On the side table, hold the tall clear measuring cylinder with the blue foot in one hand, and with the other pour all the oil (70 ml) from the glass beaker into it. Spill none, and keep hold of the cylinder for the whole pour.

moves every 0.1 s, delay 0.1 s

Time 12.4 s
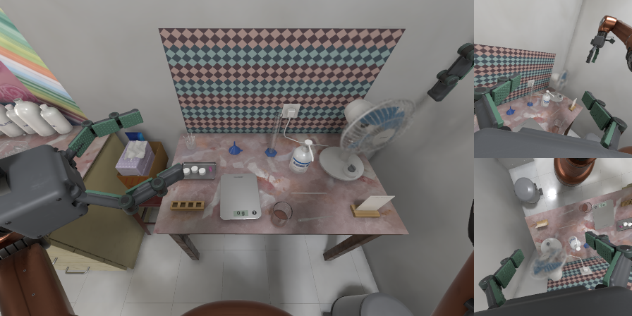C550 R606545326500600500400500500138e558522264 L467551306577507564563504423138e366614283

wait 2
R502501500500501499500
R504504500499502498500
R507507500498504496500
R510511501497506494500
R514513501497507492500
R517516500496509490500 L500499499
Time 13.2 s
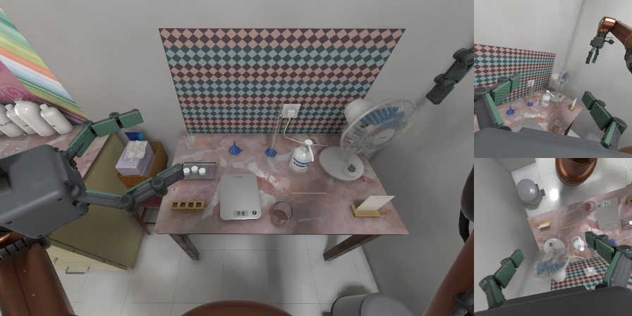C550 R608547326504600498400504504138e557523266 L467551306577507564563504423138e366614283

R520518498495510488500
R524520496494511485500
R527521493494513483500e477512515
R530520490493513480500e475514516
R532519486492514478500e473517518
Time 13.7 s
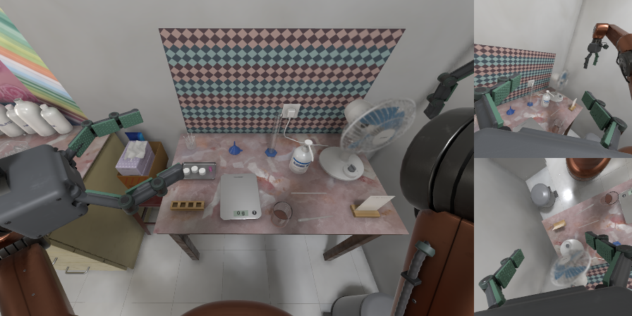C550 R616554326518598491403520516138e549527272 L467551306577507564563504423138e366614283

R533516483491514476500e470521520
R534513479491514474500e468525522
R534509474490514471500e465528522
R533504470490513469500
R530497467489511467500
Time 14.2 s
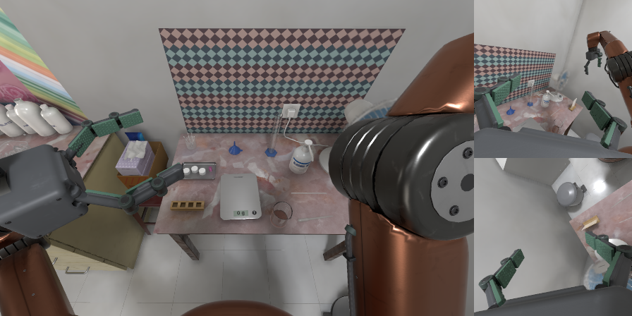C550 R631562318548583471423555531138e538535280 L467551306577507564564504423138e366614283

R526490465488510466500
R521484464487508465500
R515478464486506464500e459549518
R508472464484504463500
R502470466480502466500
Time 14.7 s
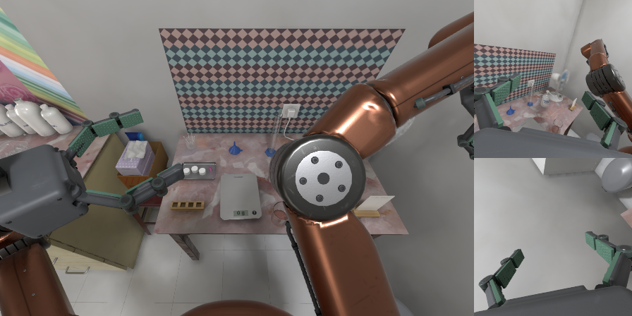C550 R641558304574546452463589527138e521552289 L467551306577507564563504423138e366614283

R500473471472502474500
R502480477464505484500e491558524
R504485483459510492500e505558529
R503486488456514496500e513560530
R500485493454516498500e518560528
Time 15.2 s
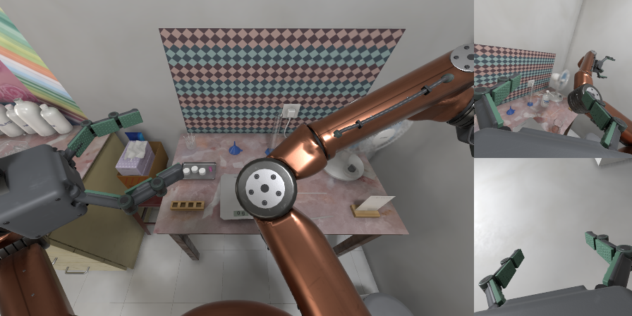C550 R643548292580497440495599489138e513574297 L467550305577507564563504423138e366614283

R496484497454518499500e518562524
R492484502453520499500e520565521
R487483504453525499500e520564517
R480482500456530496500e522553514
R474479496463532492500e522536511
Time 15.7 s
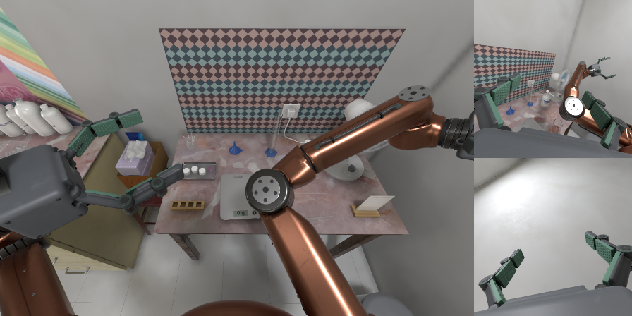C550 R641543291566458437488576436138e520600307 L467551306577507564563504423138e366614283

R469476497468531488500e520521508
R466474506470529485500e520513507
R465474519469526483500e519510507
R466477533468523482500e520510507
R469481547466520481500e519510506
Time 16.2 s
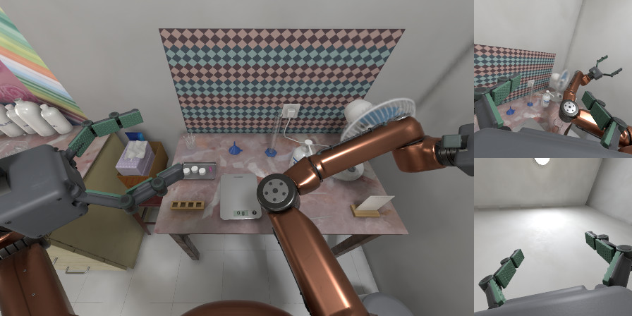C550 R630533292532421448461539417138e527610310 L467551306577507564563504423138e366614283

R471488560464516481500e519510505
R475497570462513481500e520510505
R479508578460510481500e521510505
R488514574461512481500e531511507
R503505536472521479500e550511509
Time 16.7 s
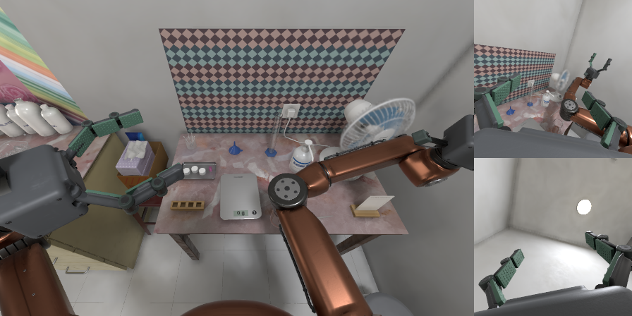C550 R616528317497400495444506417138e534614312 L467551306577507564563504423138e366614283

R514488488488532476500e569510509
R516474451501538472500e582508507
R508469437508540469500e586507501
R497471438510539467500e585506495
R487474444510537467500e582504489
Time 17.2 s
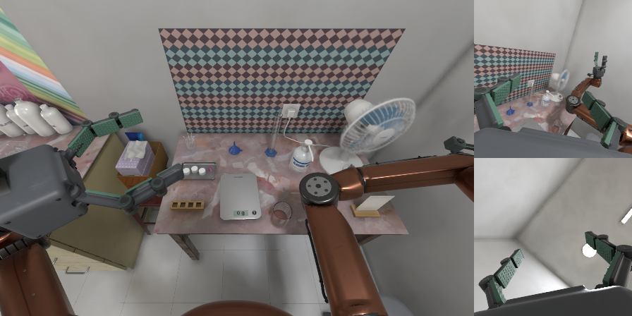C550 R619523315469407522416515447138e560617315 L467551306577507564563504423138e366614283

R479479450510535466500e578503484
R471482459509534465500e575502479
R462485470510534462500e573501474
R452488482511534459500e569500470
R445494494511533457500e565499466
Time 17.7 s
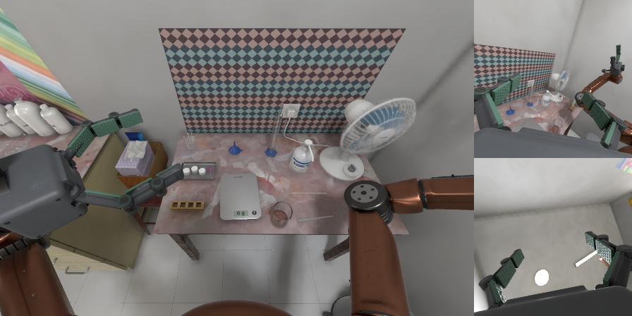C550 R612515297444424533418557493138e594619308 L467550305577507563563504423138e366614283

R441503506510531456500e561498463
R442512514509527455500e557496461
R445521522508524455500e552494460
R449529527506520455500e547492460
R454537531505516456500e543489458
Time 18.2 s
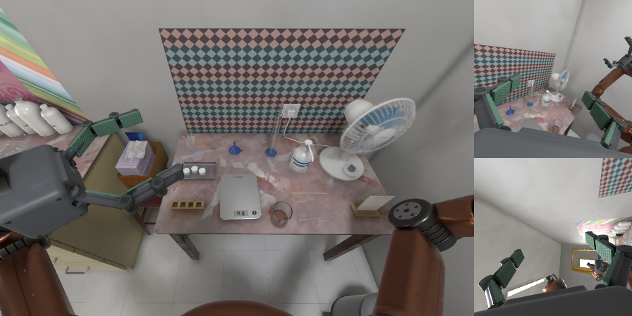C550 R587516298426465558481593533138e619617293 L467551306577507564563504423138e366614283

R461544533502513457500e539487458
R468550534501510459500e535486458
R474555535499509460500e531486460
R480562536498509462500e528486459
R486566538499509465500e524490461
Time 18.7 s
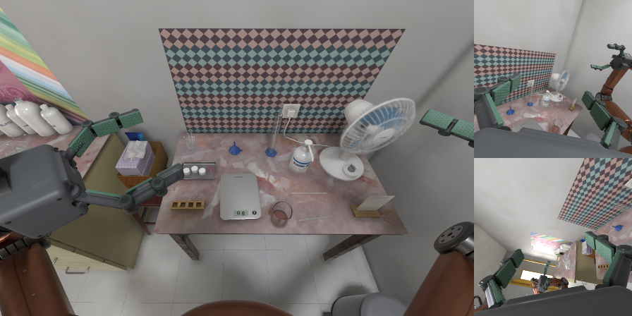C550 R570534312431508572545583534138e636612275 L467551306577507564563504423138e366614283

R490567536500510469500e521495463
R494566533501509472500e517498468
R495564527501507474500e515498470
R497561522501505476500e513499473
R498559518501504477500e510496476
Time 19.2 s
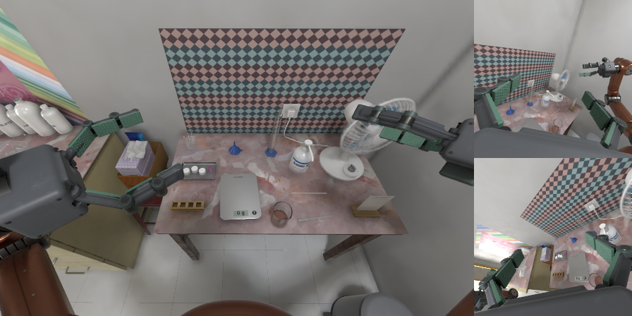C550 R566562326452536580581553525138e644610260 L467551306577507564563504423138e366614283

R499557514500502478500e509496478
R499554510500501480500e508494478
R500550507500500481500e507494480
R501547505499499483500e505493483
R501542503499499485500e504494486
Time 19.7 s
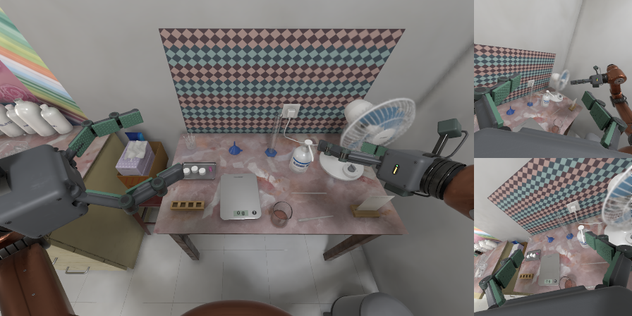C550 R565586333468548582594525522138e648608251 L467551306577507564563504423138e366614283

R501539501498498487500e504494486
R501534499499498488500
R501529498499498490500
R500524498499498491500e502494492
R500519498499499493500
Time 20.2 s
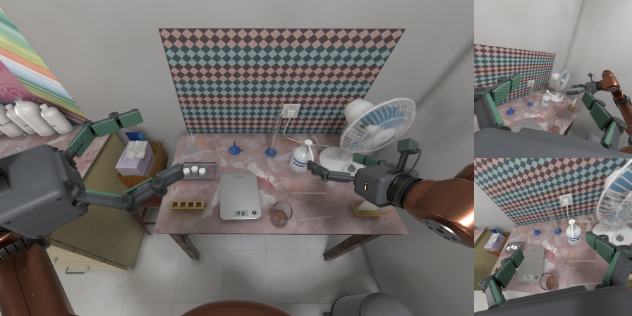C550 R566600333476554581597508524138e650606245 L467551306577507564563504423138e366614283

R500514498499499495500
R500509498499499497500
hold
hold
hold
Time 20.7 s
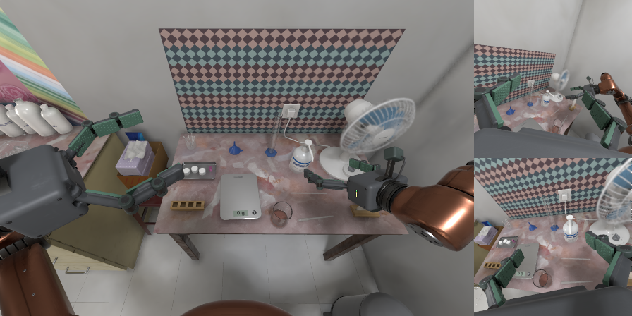C550 R566607333479557579597500525138e650605244 L467551306577507564563504423138e366614283

R499501502 L504505502
R498504506500500500497 L510511506
R495508511 L518522511500501501500
R492510516500501500490 L524530514499501501495
R490512521501502500500 L530540516498502502500
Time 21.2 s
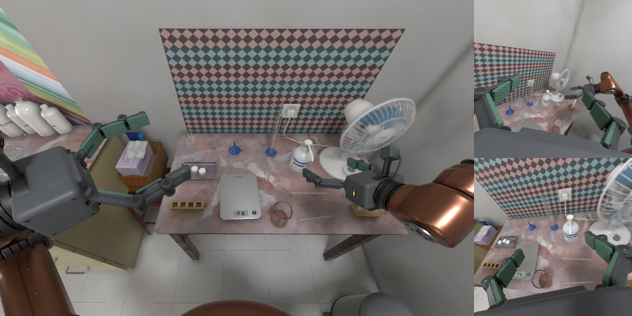C550 R565609335479557579597500525135e650605245 L469554308577507564563504423138e367616284

R488513526501502500487 L533547516497503504490
R487513528502503501500 L535553515497504505500
R486513530502503501483 L535556513496505506493e515529509
R485512531502503500500 L534558510495506507500e516529509
R485511531502504500482 L533558508495506507492
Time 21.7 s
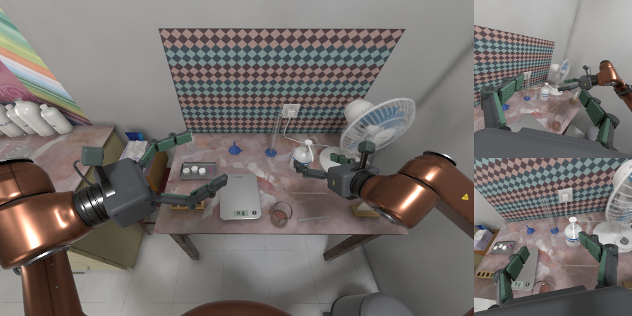C550 R561614344481556580597500522117e646608257 L482571314579513561560504420127e372626287

R485511532502504500500 L532559507494506508500
R486511533503505500484 L531560505494507509493
R486511533503505500500 L529560503494507509500
R487512534503505501486 L529561502494507509494
R487512534503504501500 L528561501494507509500
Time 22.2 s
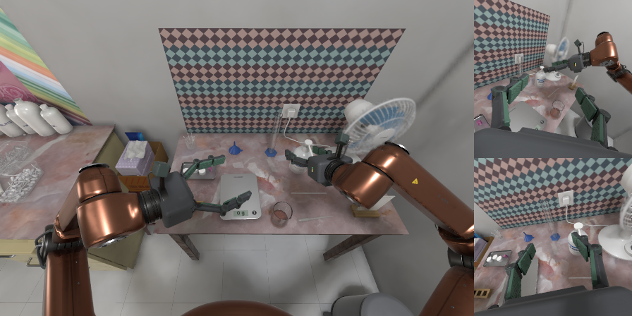C550 R555619359487554583599499516087e638615272 L497598317582528551552504414111e378637289

R487513534503504501492 L528561499493507509497
R487514534503504500500 L527562498494507509500
R488515535503505500500 L526562498494507509500
R489517535502505500500 L526562498494506508500
R489519536502504500500 L526562497495506507500
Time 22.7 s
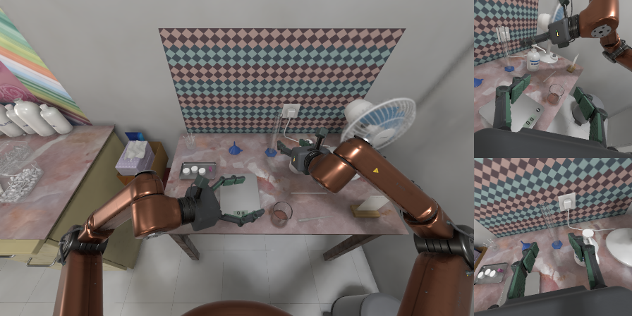C550 R550624372491551586599500510075e629622283 L507621317582541541543503410105e384647290

R490523536502503500500 L526562497496505506500
R491526536502502500500 L525562497496504505500
R493528534 L523557497497502504500
R495528530501501501500 L521551498
R497525523 L516539499
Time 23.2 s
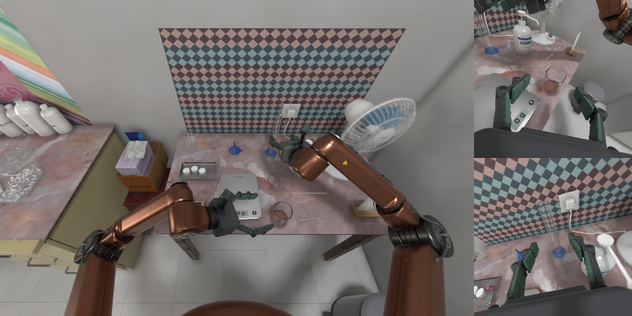C550 R545635389496549587600499505075e620629290 L519650316580551531536500407105e391659288

R498519516 L512527499
R499512510 L506516499
L503508499
R500503502 L501503499500501500500
hold
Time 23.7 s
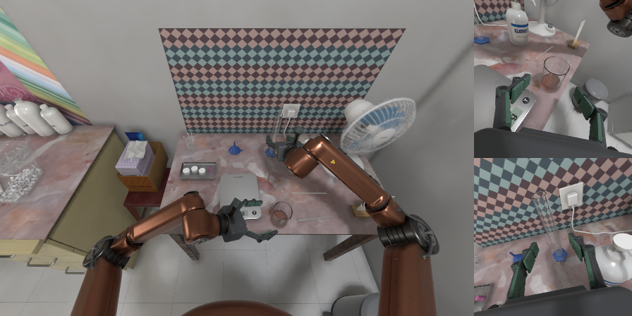C550 R544642396496549587600500504075e617633291 L524662316580552531536500407105e394665285

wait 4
R500499499
hold
hold
R500502504 L506503502
R499505511e496499503 L512507505
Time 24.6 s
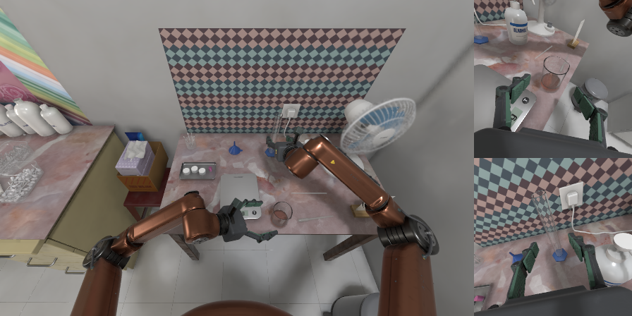C550 R544643396496549587600500504075e617633291 L524662316580552530535500406105e394665285

R499509518 L519512508
R499512524 L524515510
R498514526 L527517510
R498515528500500500480 L528518511500499500489
R499514526 L527517510
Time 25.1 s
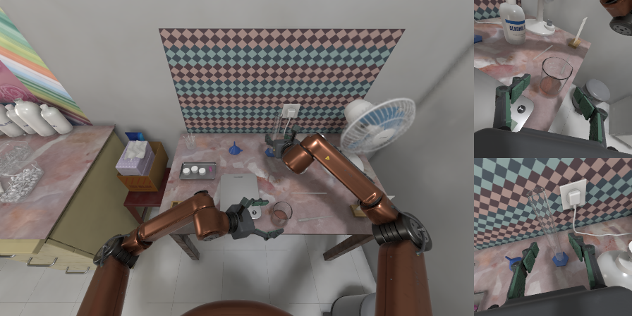C550 R544646403496549587600500504074e614634294 L531666319580552530535500406105e401668287

R499512524501500500477 L525515509500500500489
R500510518 L519512507
R499507513 L513509505
R499503507 L507505503
hold
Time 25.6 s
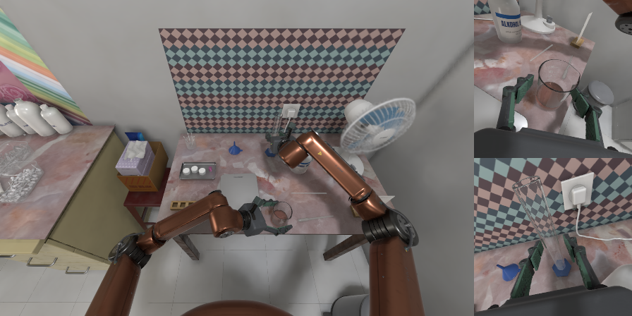C550 R544652413496548587600500504052e609636296 L541673323580552530535500406092e409671288

L501500500
R500500500500500500468 L500499499500500500468
L500499499
hold
hold
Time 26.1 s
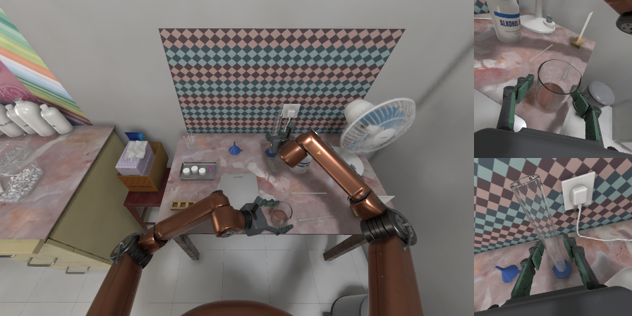C550 R544652414496548587600500504045e608636297 L542674323580552530535500406088e410671289

hold
hold
L500500500
hold
hold
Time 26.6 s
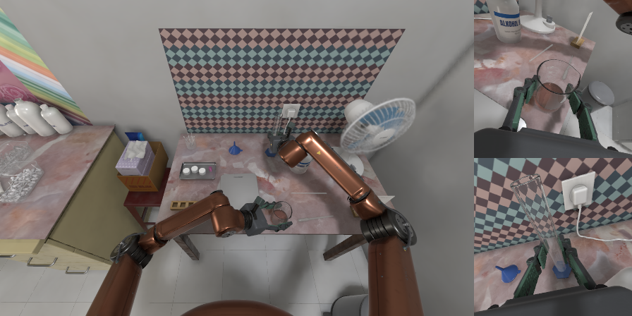C550 R544652414496548587600500504028e608636297 L542674323580552530535500406068e410671289

L500500500500500500490
hold
hold
hold
hold
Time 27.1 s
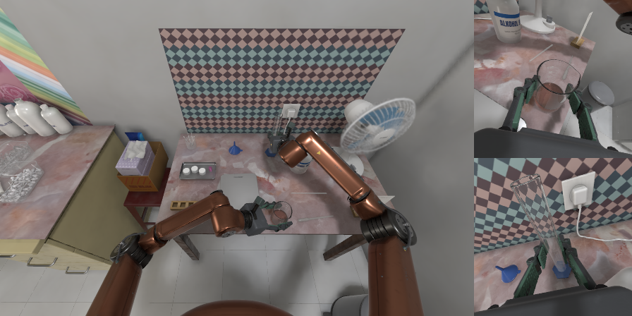C550 R543652414496548588600500504028e608636297 L542674323580552530535500406067e410671289

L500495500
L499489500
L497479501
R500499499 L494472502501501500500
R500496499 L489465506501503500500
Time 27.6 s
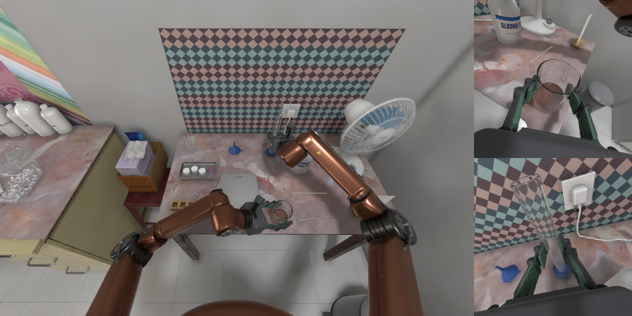C550 R543652414496548587600500504028e608636297 L542671323580552530535500406067e410670290

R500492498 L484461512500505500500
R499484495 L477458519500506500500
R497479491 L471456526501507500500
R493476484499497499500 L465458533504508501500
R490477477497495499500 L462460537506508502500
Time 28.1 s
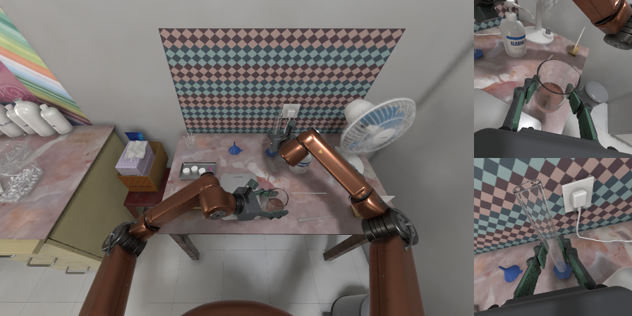C550 R543649413496548587600500504029e609635297 L536657328581553526530500405067e405660295

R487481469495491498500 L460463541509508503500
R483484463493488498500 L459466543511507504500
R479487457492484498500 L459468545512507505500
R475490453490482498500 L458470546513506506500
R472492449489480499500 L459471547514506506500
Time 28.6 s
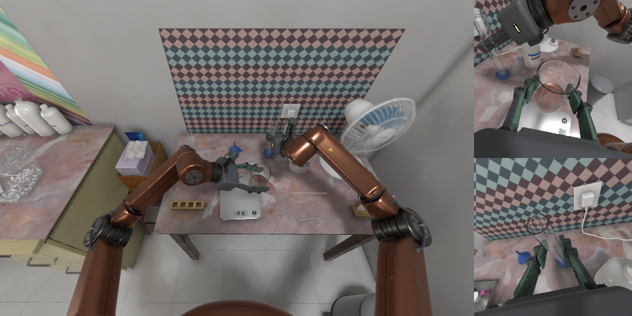C550 R538641402488553584599499515030e613630295 L520641344582553522518511402067e397648298

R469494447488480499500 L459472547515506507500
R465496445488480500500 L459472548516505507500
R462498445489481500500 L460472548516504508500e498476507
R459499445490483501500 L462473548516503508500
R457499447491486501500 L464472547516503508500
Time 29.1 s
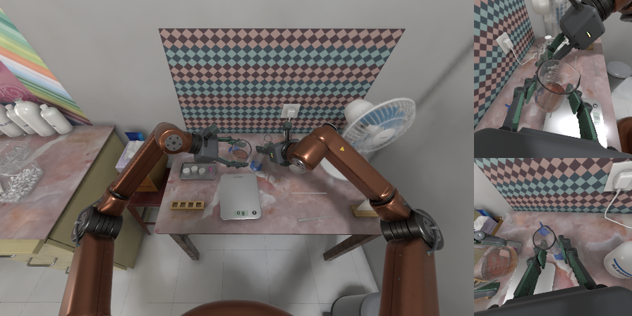C550 R525639378467566567590502543029e617627293 L501629366578557526506534406067e394637301

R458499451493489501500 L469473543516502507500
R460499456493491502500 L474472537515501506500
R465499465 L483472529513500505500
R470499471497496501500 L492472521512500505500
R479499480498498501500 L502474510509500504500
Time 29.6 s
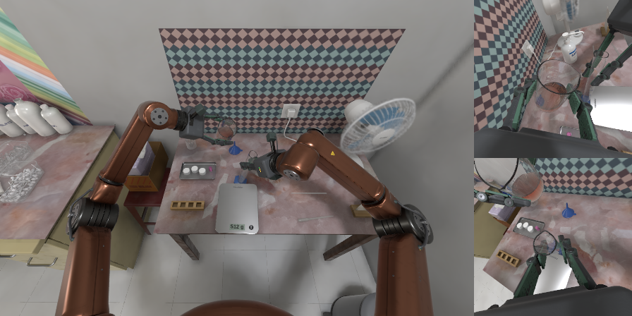C550 R508639359457572555582507556029e612627297 L489618384574557536499554416067e395628304

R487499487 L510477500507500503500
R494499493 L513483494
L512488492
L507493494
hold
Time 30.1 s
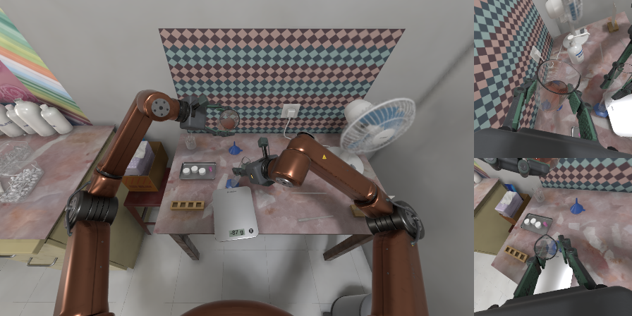C550 R502639354455572553582508557029e608627299 L491609385571557541496561421067e397622306

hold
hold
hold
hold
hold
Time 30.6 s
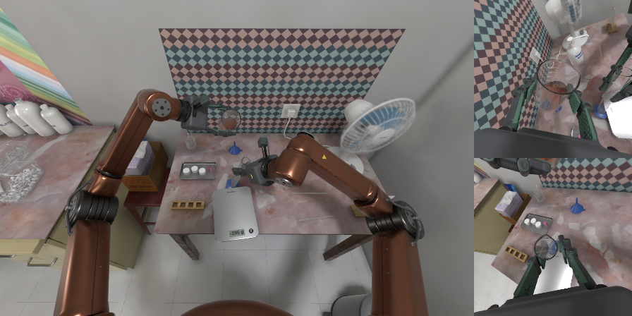C550 R502639354455572553581508557029e608627299 L492609385572557541496561421067e397621306

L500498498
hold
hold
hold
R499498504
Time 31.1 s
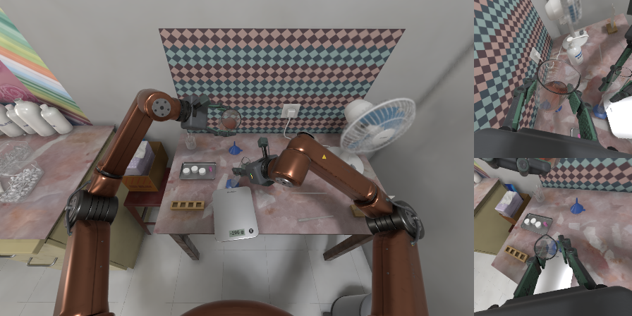C550 R502639354455572553581508557029e608627299 L492609384572557541496561421067e397621306

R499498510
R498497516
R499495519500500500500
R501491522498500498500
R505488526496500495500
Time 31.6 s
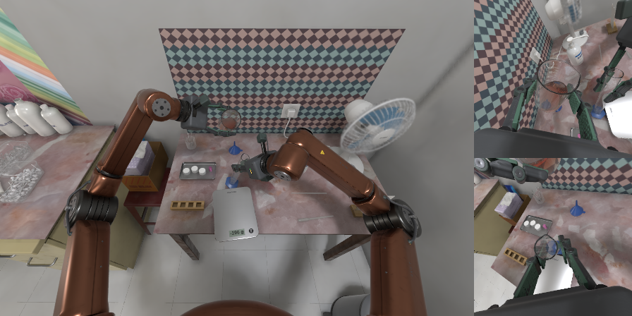C550 R501639358455572552581509558029e607627300 L492609384572557541496561421067e397621306

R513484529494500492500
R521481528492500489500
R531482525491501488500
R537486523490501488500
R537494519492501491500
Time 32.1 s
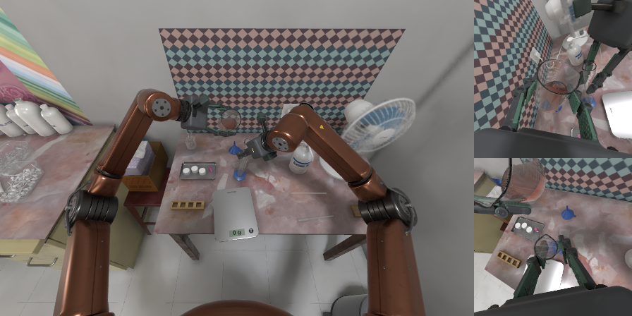C550 R507633370464582544582505557029e600617305 L492608384571557541497561421067e397621306

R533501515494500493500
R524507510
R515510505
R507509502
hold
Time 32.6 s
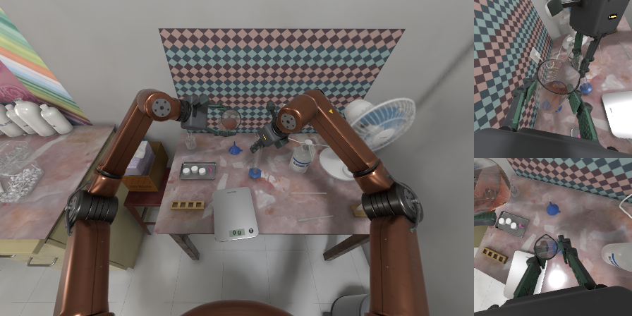C550 R520633376472589537582502557029e601613305 L492609384572557541496561421067e397621306

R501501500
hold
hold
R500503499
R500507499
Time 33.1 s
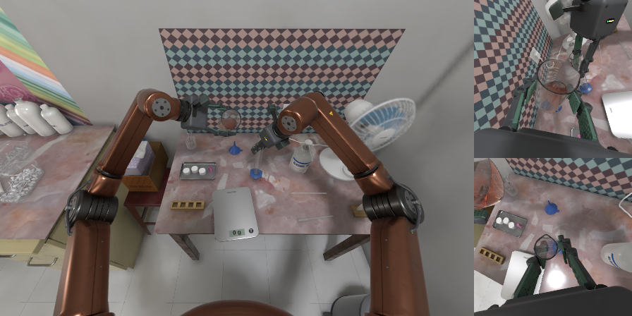C550 R520635377472589537583502556029e601614305 L492608384572557541496561421067e397621306

R500510499
R500511499501500500500
R500510499
R500507499
R500503499
